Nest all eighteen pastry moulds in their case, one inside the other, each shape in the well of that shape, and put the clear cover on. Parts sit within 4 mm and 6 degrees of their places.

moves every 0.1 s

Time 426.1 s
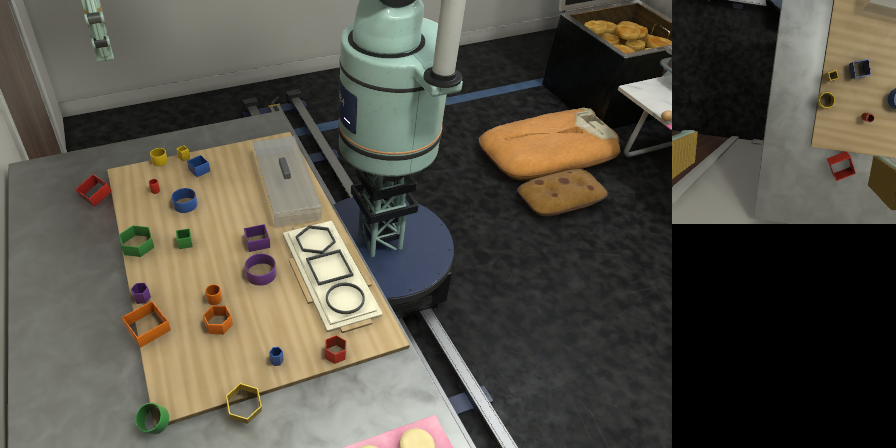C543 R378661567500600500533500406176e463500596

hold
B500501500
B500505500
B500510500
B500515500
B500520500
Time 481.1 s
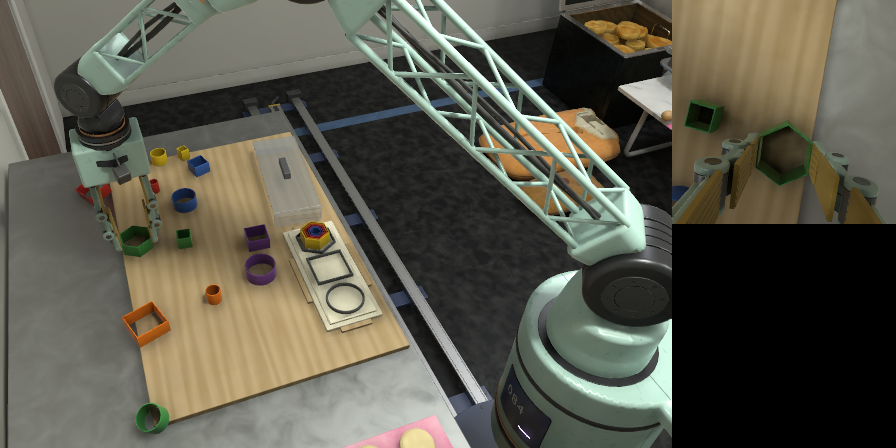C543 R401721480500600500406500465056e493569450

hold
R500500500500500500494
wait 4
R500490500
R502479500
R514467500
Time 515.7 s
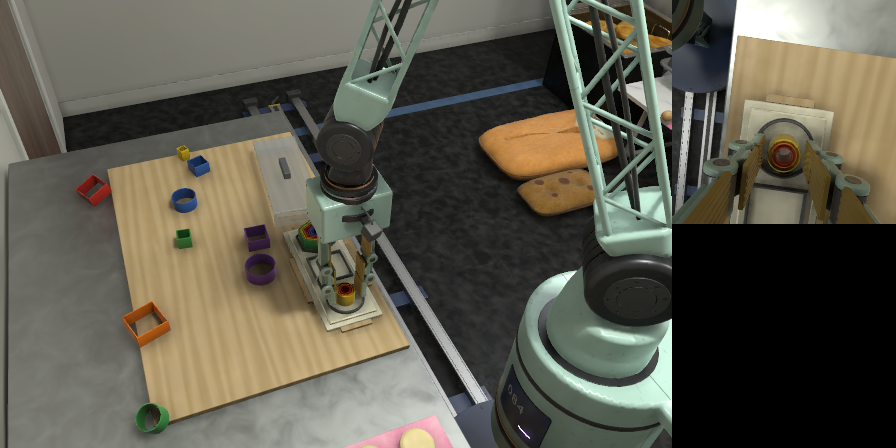C543 R506717440500600500406500467046e549524428

R500497500
R499489500
R494482495501500500515
R480480483503500498500
R467485471505500497500
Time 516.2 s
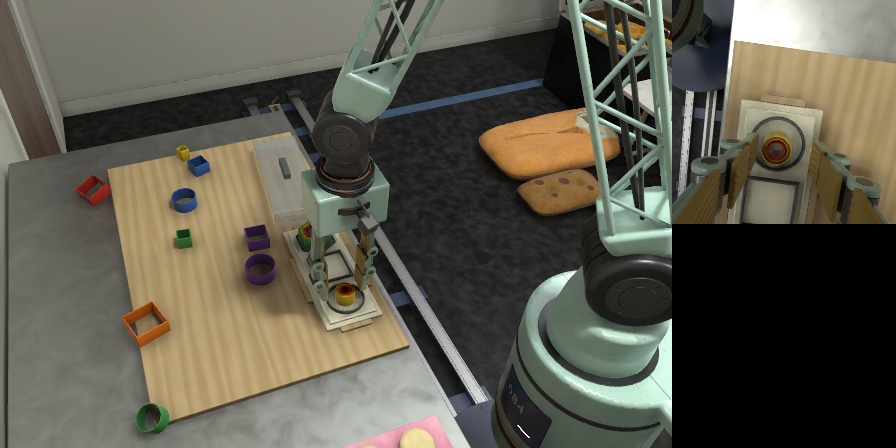C543 R502711437500600502406501467060e554521424

R458492465505500496500
R456497463505500497500
R455500462505500497500
R456501462504500497500
R455502462504500497500
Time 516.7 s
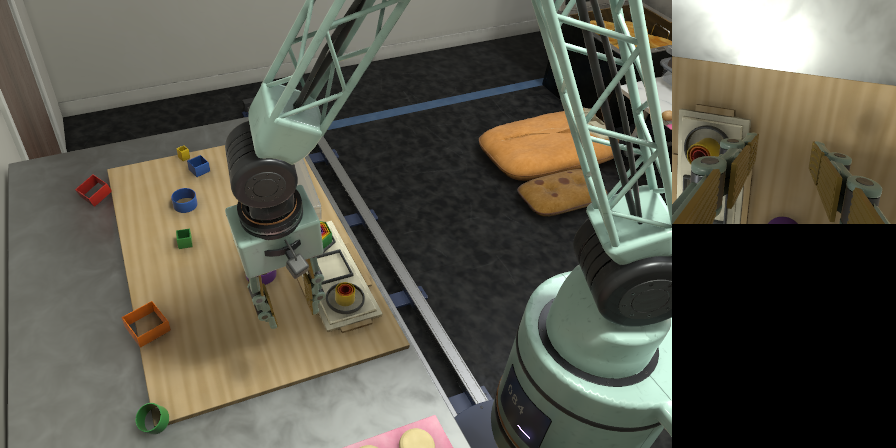C543 R479708420508599513406512468060e539527410

R456502462504500498500
R456501462504500498500
R456501462504499498500
R455502462504499498500
R456502462505500498500
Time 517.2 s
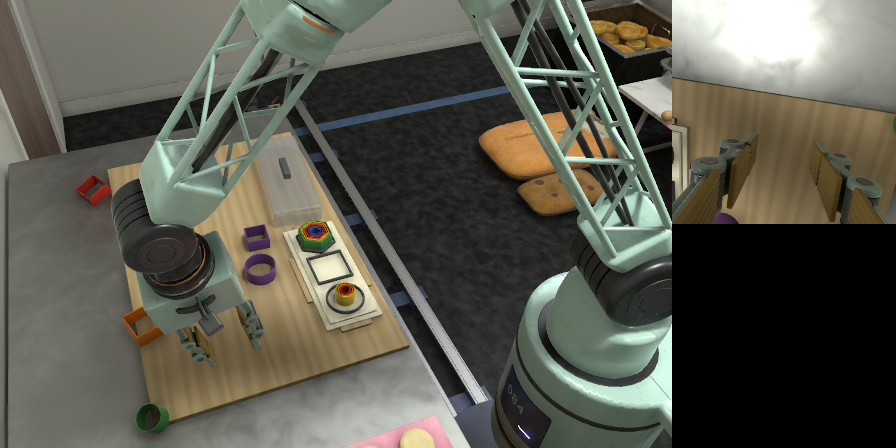C543 R456708401515597522407521469060e521539395

R455501463505500498500
R456502462505500498500
R456503463505499498500
R458505465504499498500
R464507470504500499500
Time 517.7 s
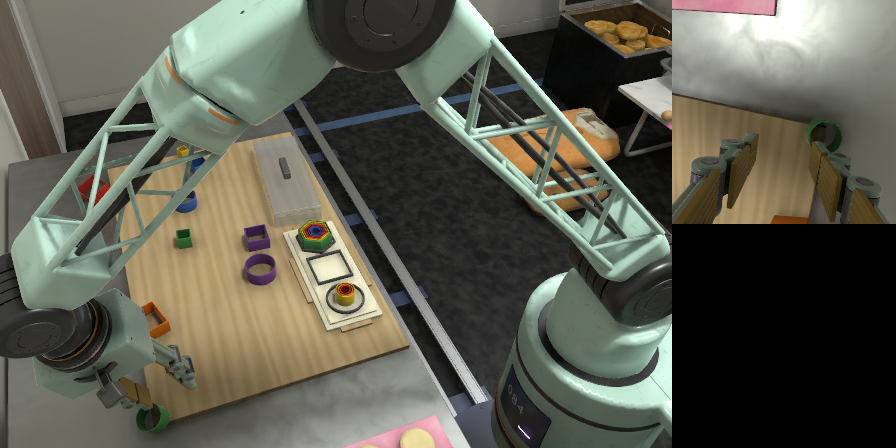C543 R434709384520593530409529471060e503556381

R473510477503500499500
R483511486502499500500
R491510494
hold
hold
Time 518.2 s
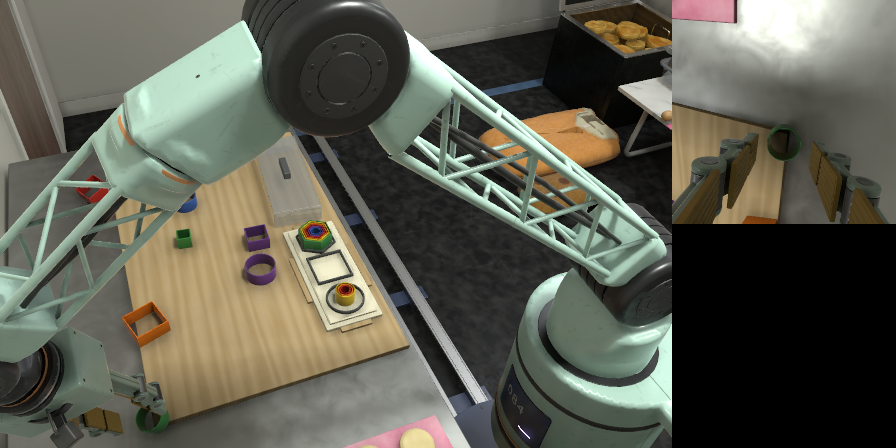C543 R424713376523591534410533473060e495565375

hold
hold
R501506502
R503512504
R504518507501500500500
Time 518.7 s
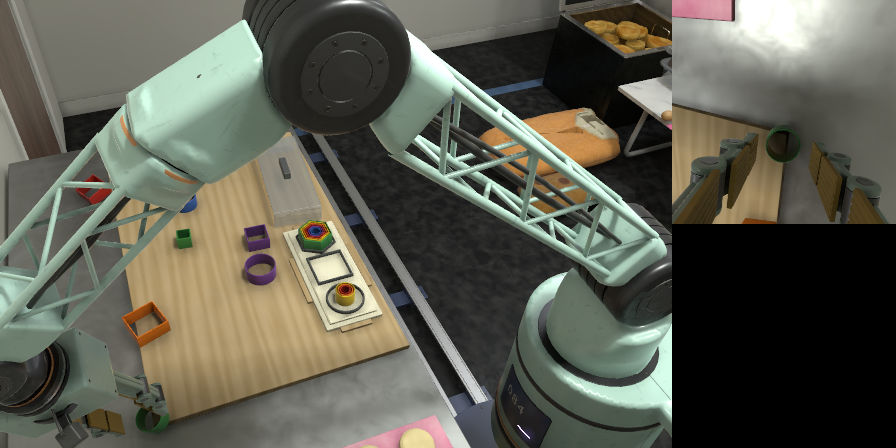C543 R424715376522592533409532472060e495565375

R505519508
R503516506
R502510504
R501505502
hold
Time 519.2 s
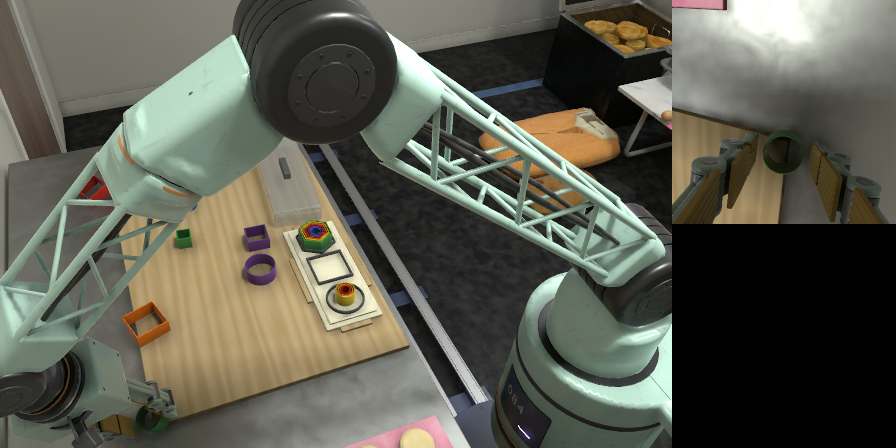C543 R426722379522591534409532473060e493567375

hold
R500499500500500501476
hold
hold
hold
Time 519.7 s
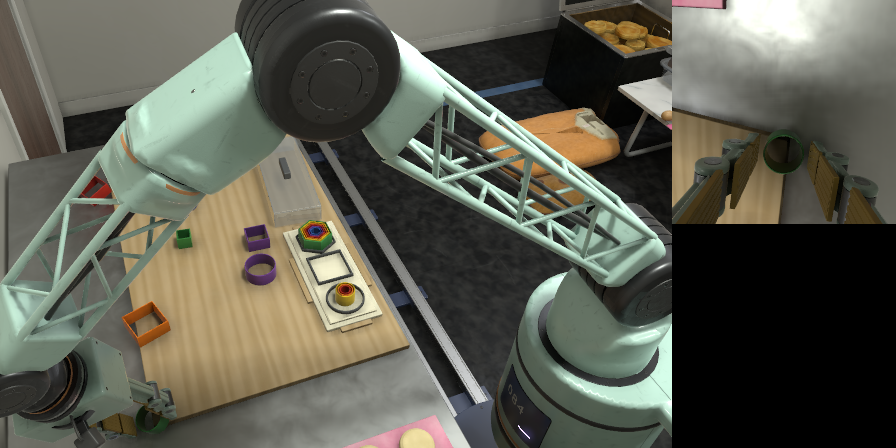C543 R426722379521592534409531472050e493567375

hold
hold
hold
hold
R500491500500500500490
R501480501499500500500
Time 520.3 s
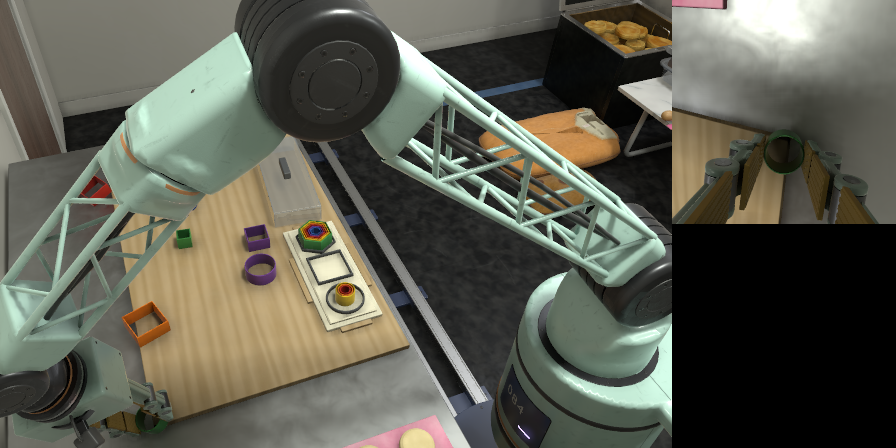C543 R426721379521591534409531473043e494566375

R510468508497500501500
R520464517496500502500
R532471526495500503500
R539483532494500502500
R543494536494500502500
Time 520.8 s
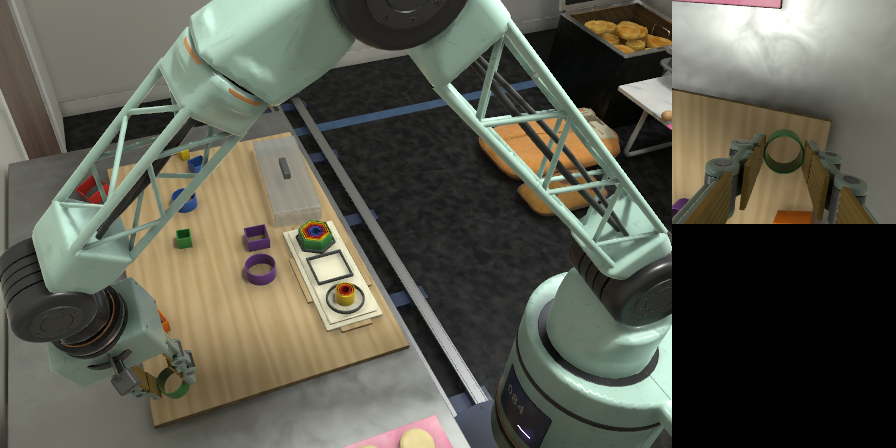C543 R438707388516595528408524470043e510548386

R544497537494501501500
R544499537495501502500
R544499537495501502500
R545499536495500502500
R544499536495500501500
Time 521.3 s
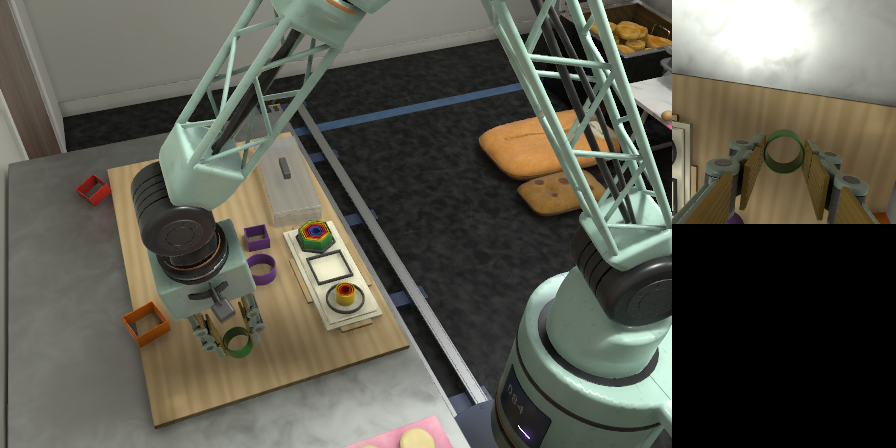C543 R462706407509598518406515468043e529533401

R544500536495500501500
R544500537495501501500
R544499537495501502500
R544499537496500502500
R544500537496500502500
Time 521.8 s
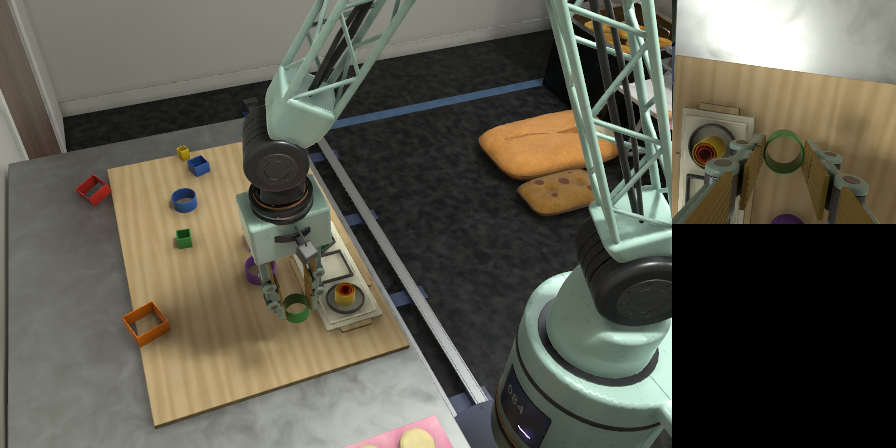C543 R486706425503600507406506467043e548523415

R543501535496500502500
R537501531497500501500
R531502526498500500500
R520504517
R512505510501500499500
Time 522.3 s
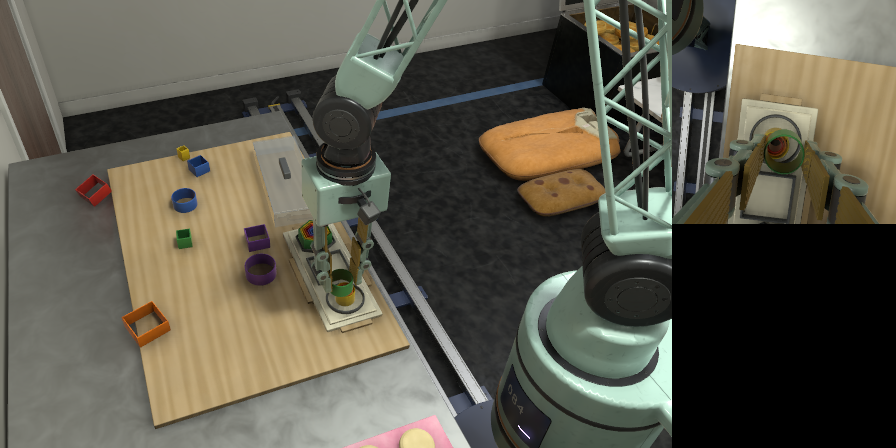C543 R504707439499600499406499467043e560519425

R505504503501500499500
R501501501
hold
hold
R499503500
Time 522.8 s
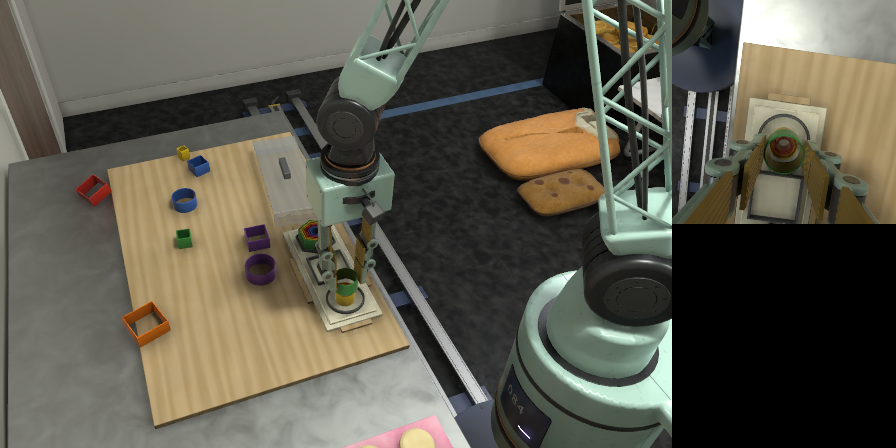C543 R506708440500600500406500467043e559519425

R500507500
R500511501
R500514500
R500515500
R500514500
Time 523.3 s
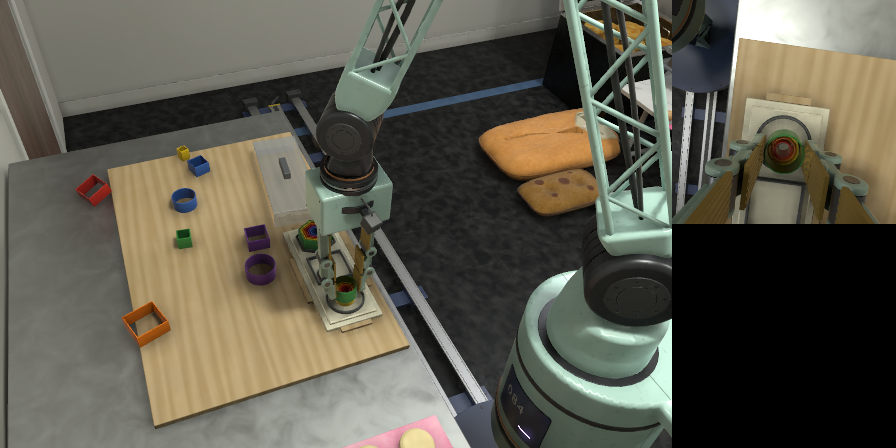C543 R505714440500600500406500467043e553522427

R500510500
R500507500
hold
hold
R500502500500500499510
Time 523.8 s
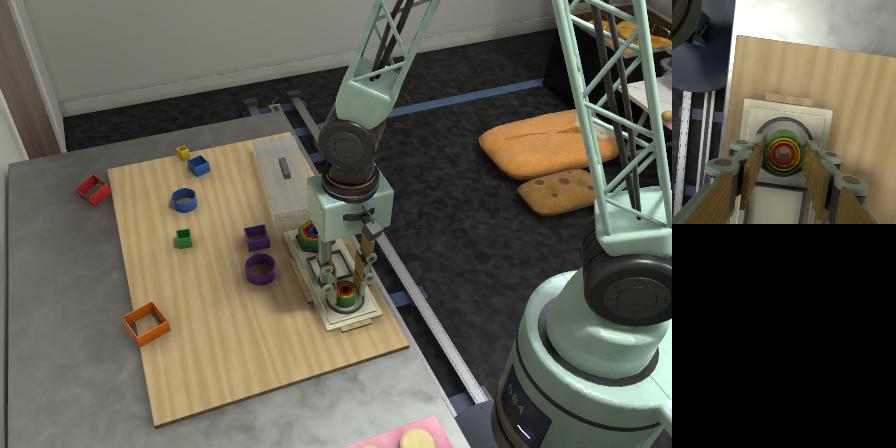C543 R506717440499600500406499467043e550523428

hold
hold
R499501500
R499498500
R500491500
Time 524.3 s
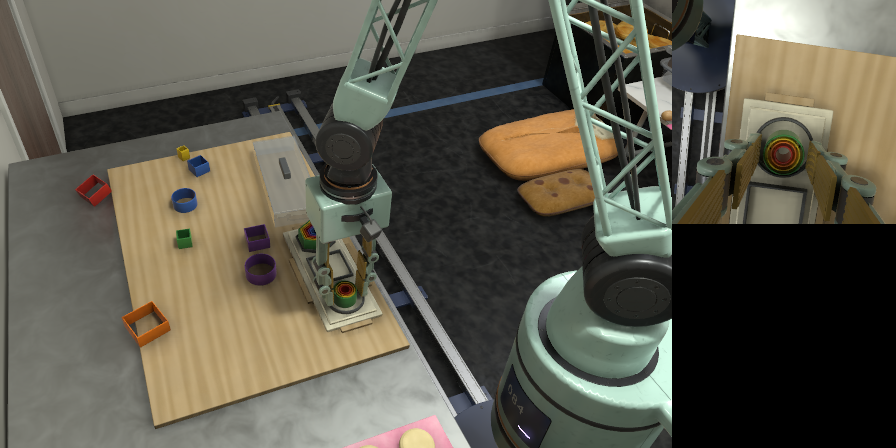C543 R505717440500600500406500467054e549524428

R498483502500500500514
R486480511
R471483523
R461490531
R457495533
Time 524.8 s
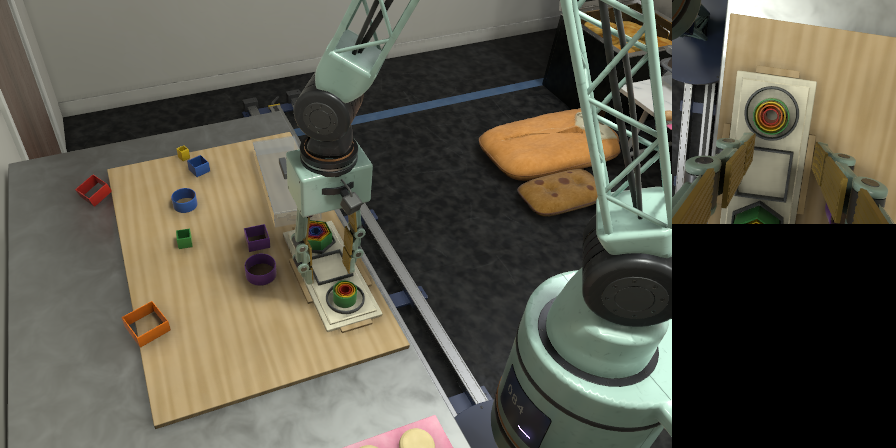C543 R496709449500600499406500467068e552523430

R455500534
R456501534
R457501534
R456501535
R455501535
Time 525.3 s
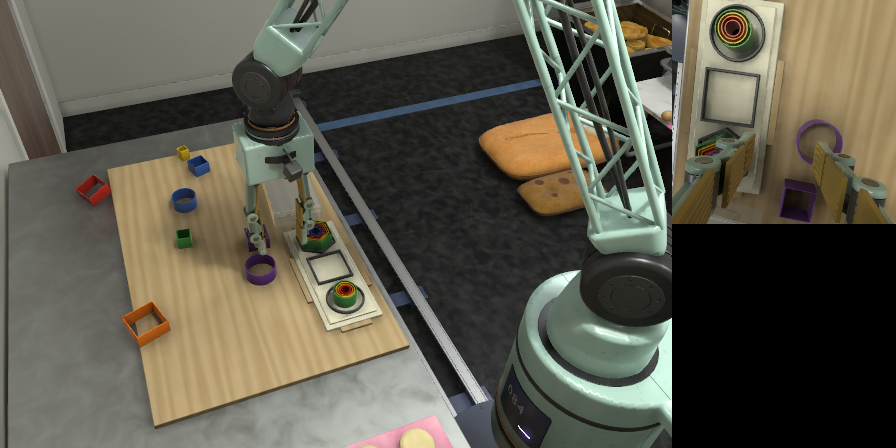C543 R476709465501600499406501467068e539530441

R456501534
R457501534
R456501535
R455501534
R456501534502500502500
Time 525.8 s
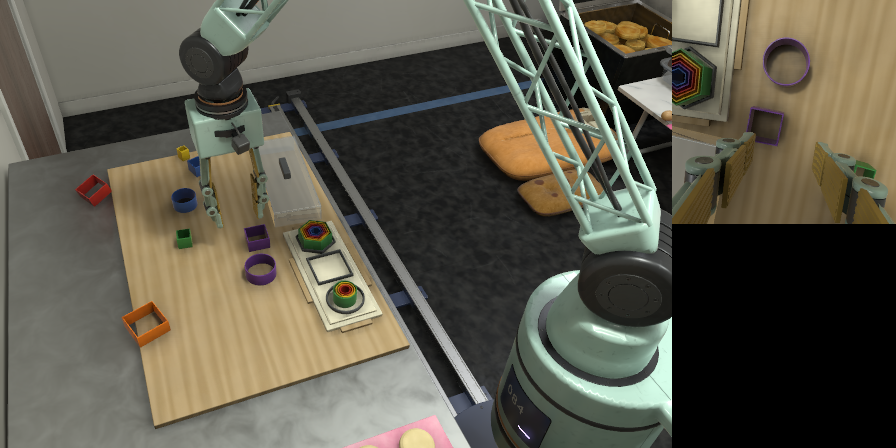C543 R451709485502600498406501467068e526541451

R456501534
R456501534
R456502534
R458503533
R463504529
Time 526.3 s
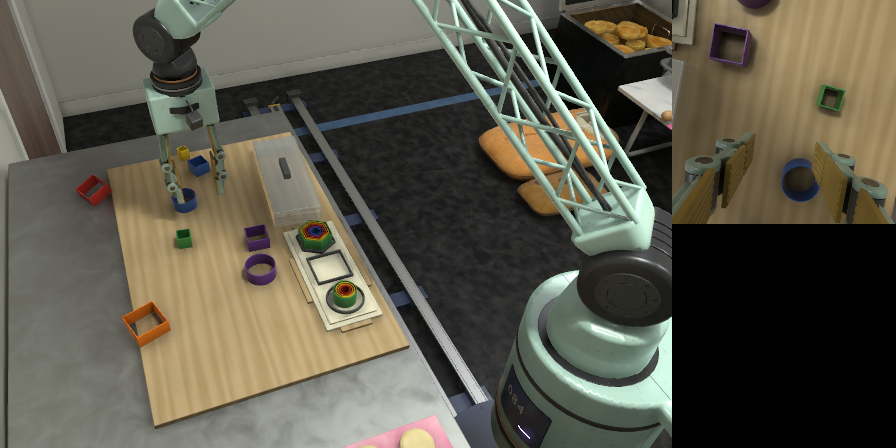C543 R430709504502600499406501467067e513554461

R471504523
R480504515
R488505509
R495504503
hold
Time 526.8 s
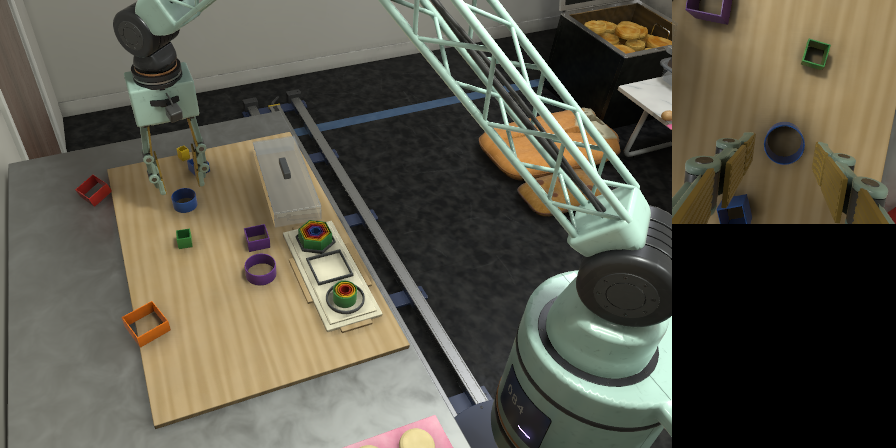C543 R420711512501600500406501467068e507561466

hold
hold
R500507500
R500513500
R500520500
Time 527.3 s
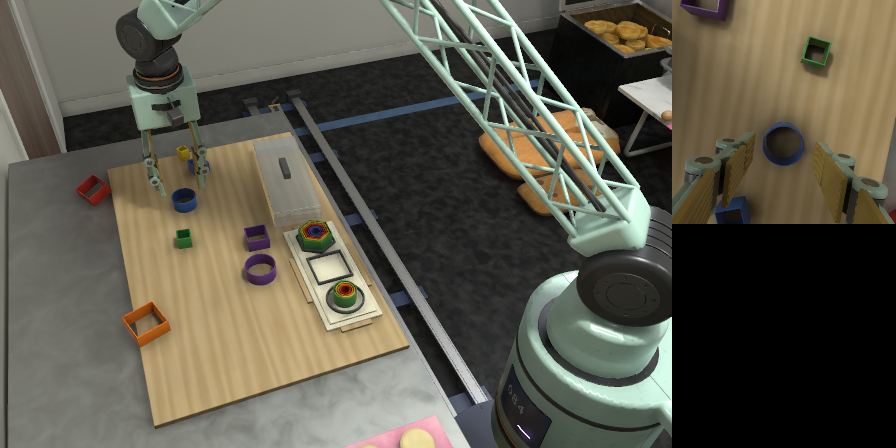C543 R420713512500600500406500467067e506562466

R500521499
R500518500
R500511500
R500504500
hold
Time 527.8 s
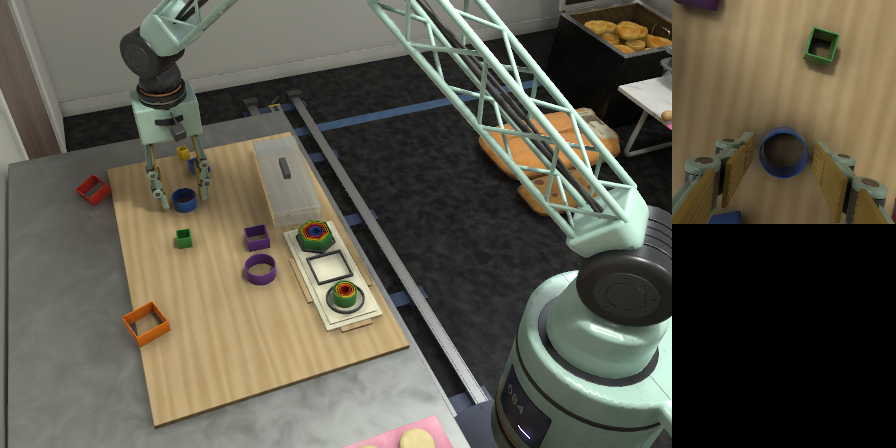C543 R420721511500600500406500467068e504565467

hold
R500500500500500500476
hold
hold
hold
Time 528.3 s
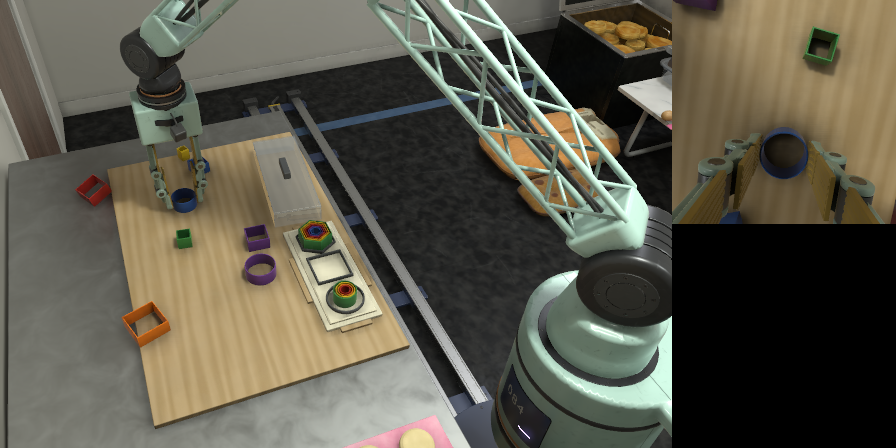C543 R420721511500600500406500467052e504565467

hold
hold
hold
R500500500500500500490
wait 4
R500491500
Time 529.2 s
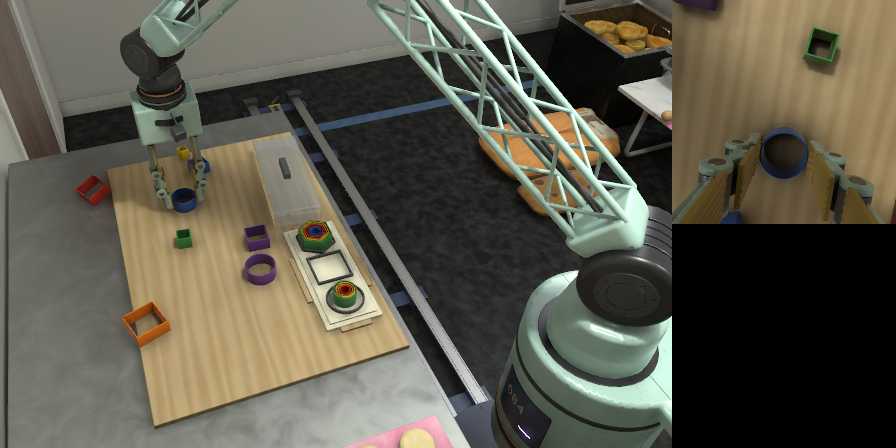C543 R420721511500600500406500467051e504565467

R502481499
R512470491
R523468482
R535474473
R541486468
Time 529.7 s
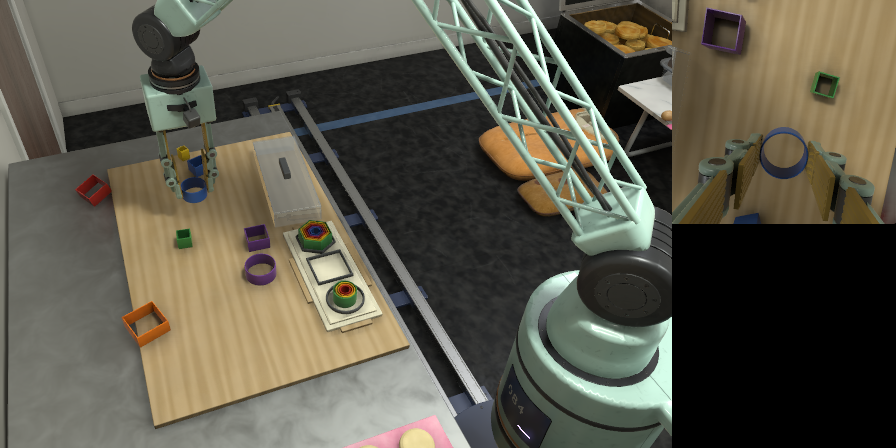C543 R429708504498600501406499467051e514553460

R544496466
R545498466
R545499466
R545500465
R544500465
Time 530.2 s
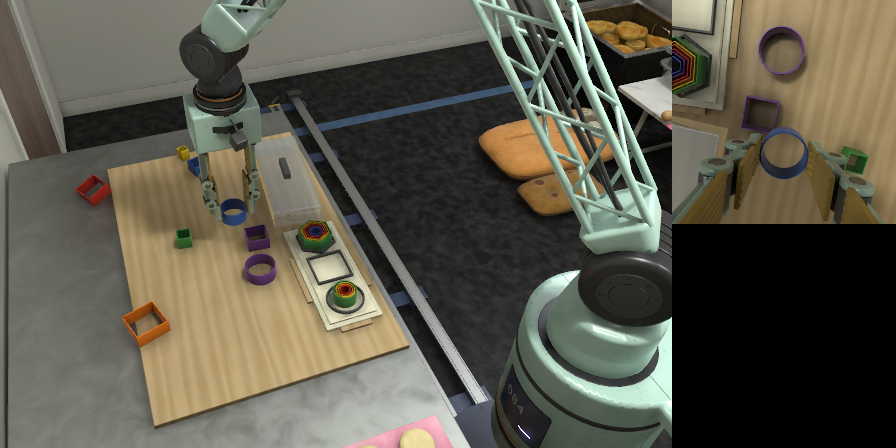C543 R453707484498600502406499467051e528539449

R544500466
R545500466
R545500465
R545500465
R545500466
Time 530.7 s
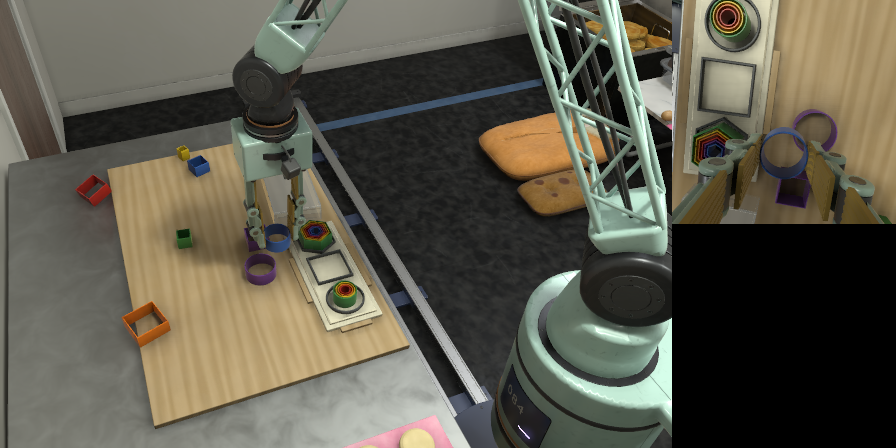C543 R476707465498600502406499467051e542529438

R544500466
R544500466
R544501466
R543501467
R538502471
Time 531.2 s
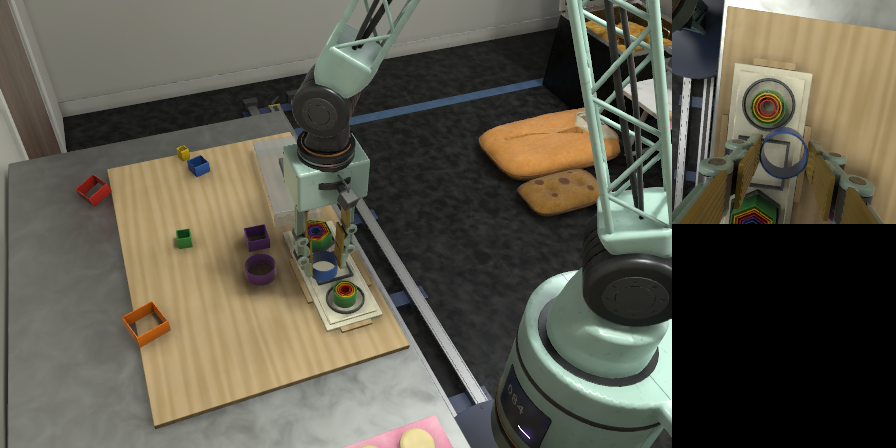C543 R498707447498600502406499467051e555521428

R531503476
R520505484
R511505491
R504503497
hold
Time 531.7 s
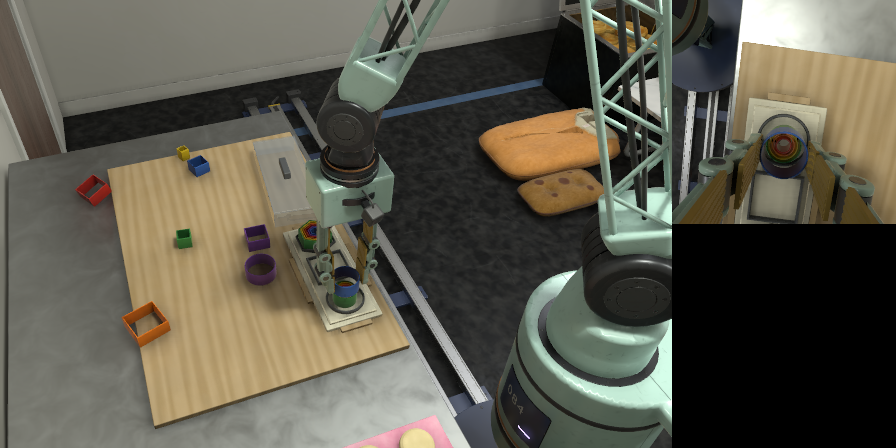C543 R506709440500600500406500467051e559520425

R500500500
hold
hold
R500503500
R500506500
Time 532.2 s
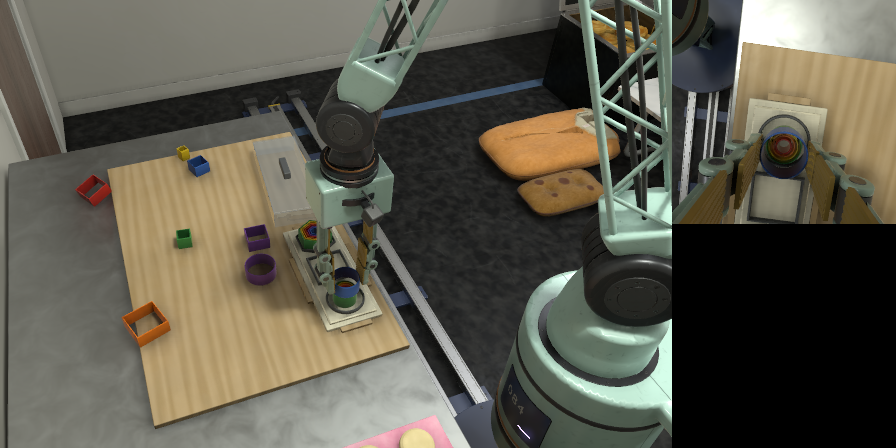C543 R506709440500600500406500467051e558520425

R500511500
R500513500
R500515500
R500514500
R500511500
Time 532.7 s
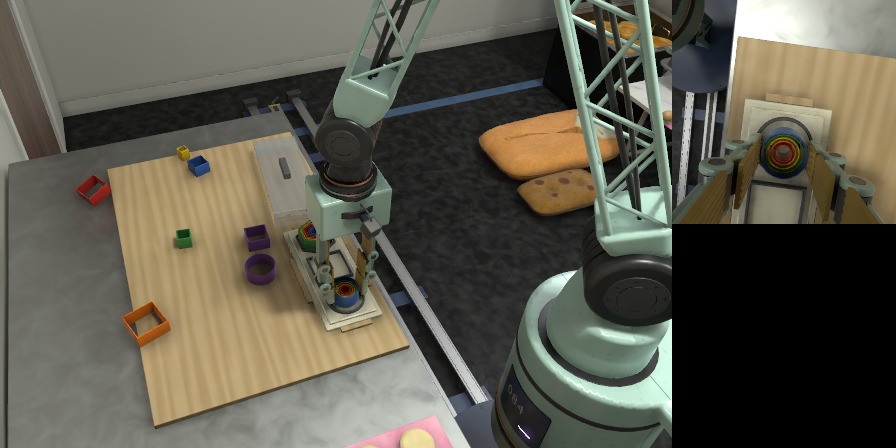C543 R505717440500600500406500467051e551523427

R500507500
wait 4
R500500500
hold
hold
hold
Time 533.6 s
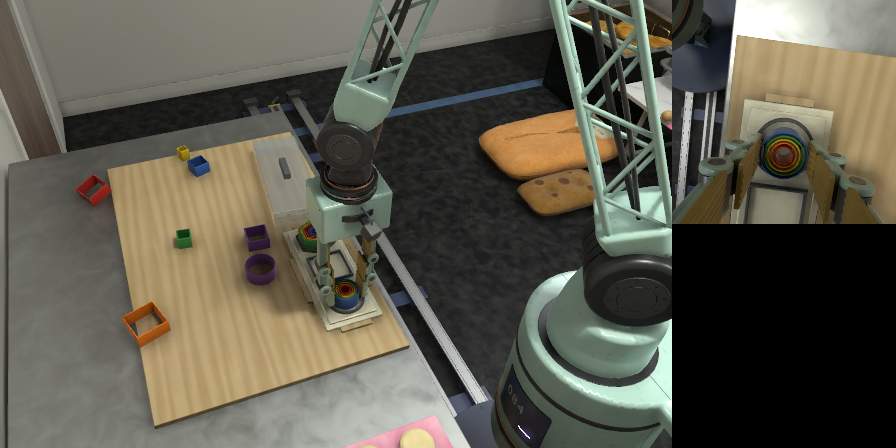C543 R506717440500600500406500467051e549524428

R500500500500500500511
hold
hold
hold
R500497500
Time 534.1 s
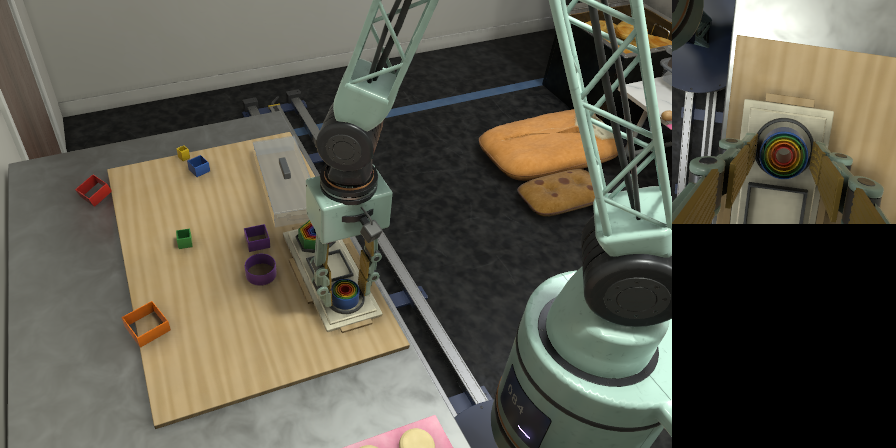C543 R506717440500600500406500467062e549524428

R500488500
R493481503500500500514
R476481510
R459486518
R450492522
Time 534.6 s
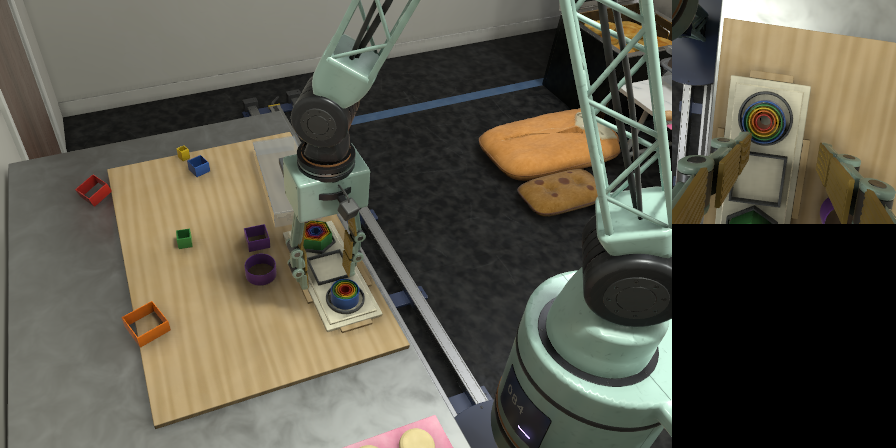C543 R494709446500600500406500467076e553522428

R448497523
R446501523
R449502522
R456503519
R466505515
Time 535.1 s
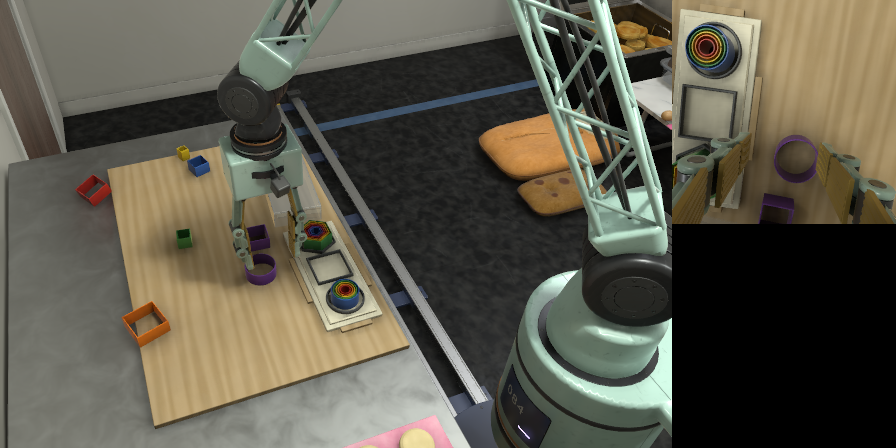C543 R470709457502600499406502467076e537530435

R478506510
R487505506
hold
hold
hold
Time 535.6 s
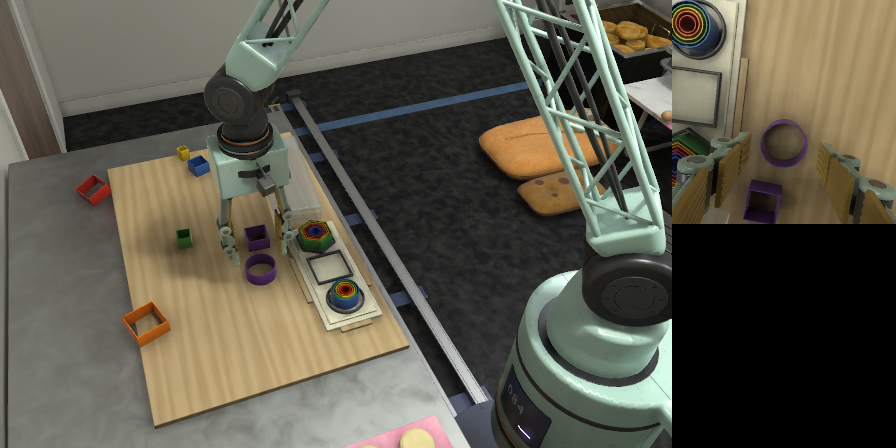C543 R465711460501600500406501467076e533533437

hold
R500507500
R500513500
R499520500
R500521500
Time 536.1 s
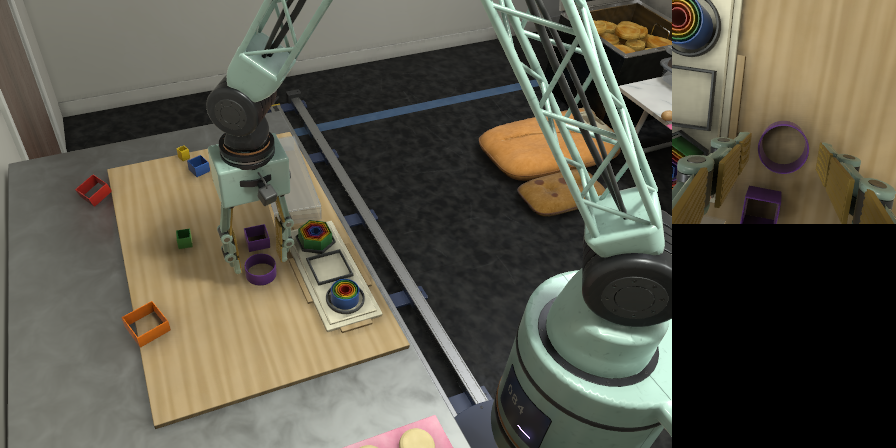C543 R465717460500600500406500467076e530535438

R500518500
R500511500
hold
hold
R500500500
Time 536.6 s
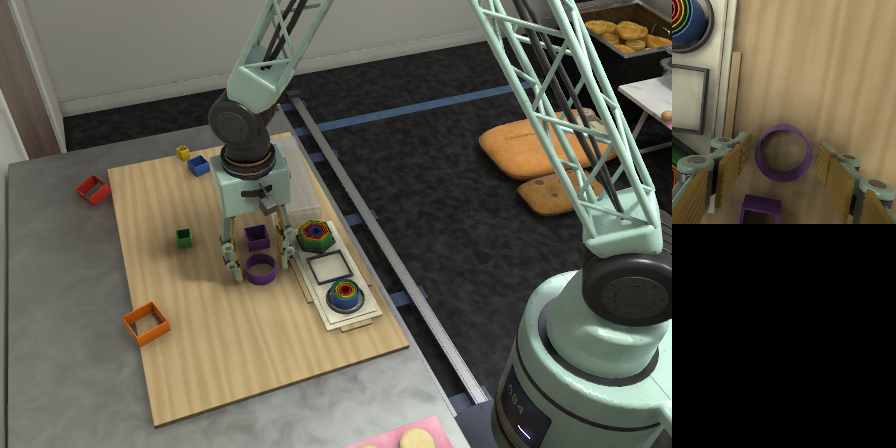C543 R465721459500600500406500467076e526537439

R500500500500500501476
hold
R500500500500500500500
hold
hold
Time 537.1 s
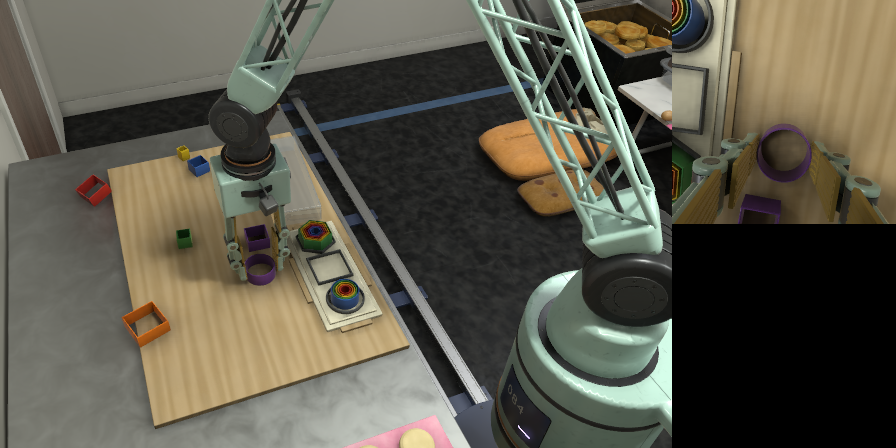C543 R465721460500600500406500467058e526537439

hold
hold
hold
R500493500500500500493
R502484499
R509471496
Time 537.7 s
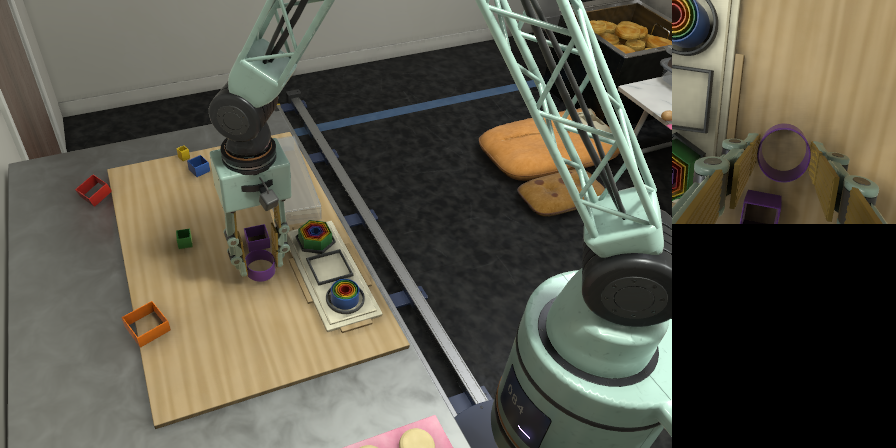C543 R466717459500600500406500467056e529536438

R518466492
R531473487
R541485483
R547495480
R548498479
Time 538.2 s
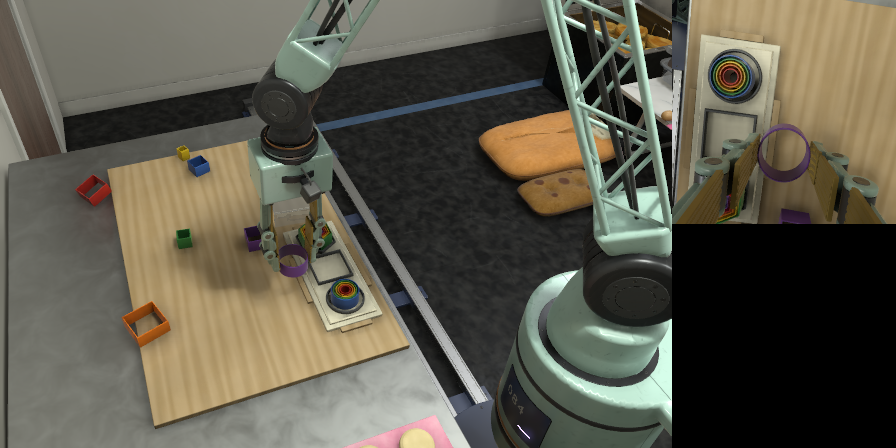C543 R482707452498600501406499467056e547525431

R547501480
R545502481
R538503483
R531503487
R521504492
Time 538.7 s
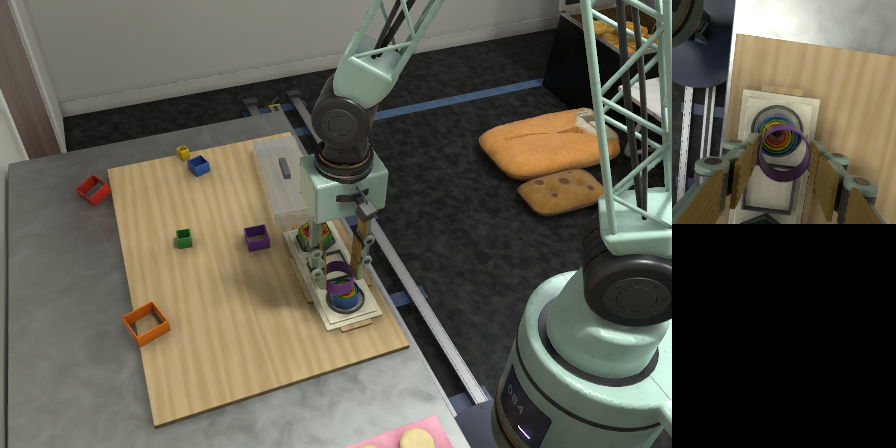C543 R504708441499600501406499467056e559520425

R511504495
R504503498
hold
hold
hold
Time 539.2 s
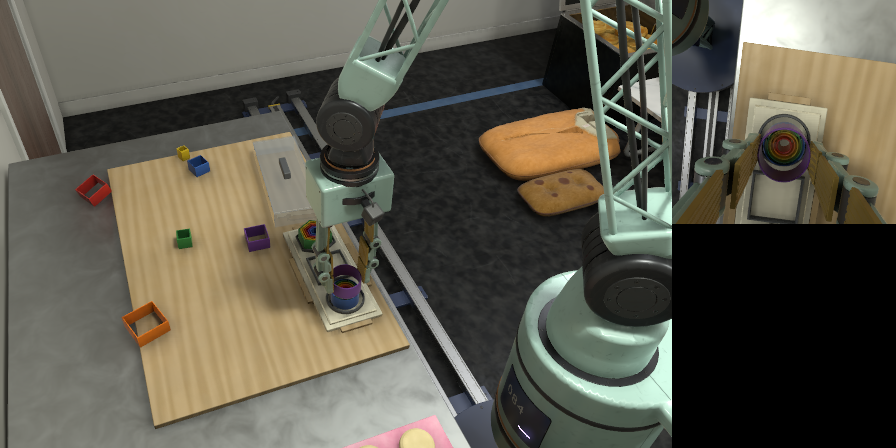C543 R506709440500600500406500467056e559520425

R499503500
R499507500
R500511500
R501513500
R500517499
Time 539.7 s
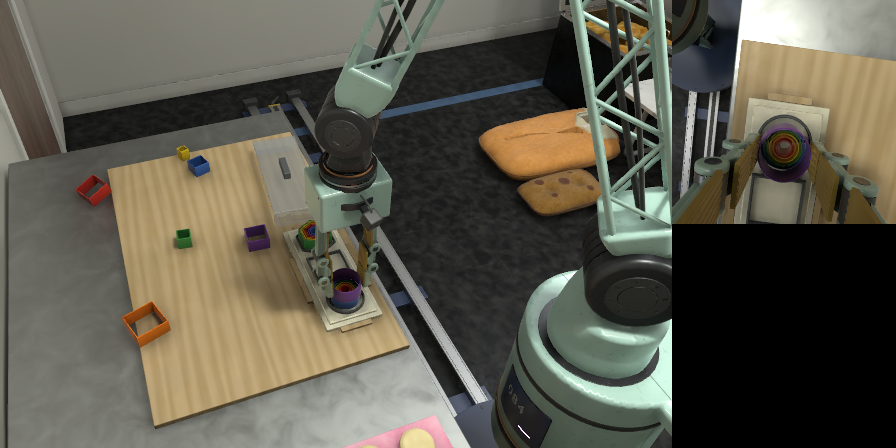C543 R505712440501600501406501467057e555521426

R500519499
R501517499
R500509500
hold
R499500500500500501492
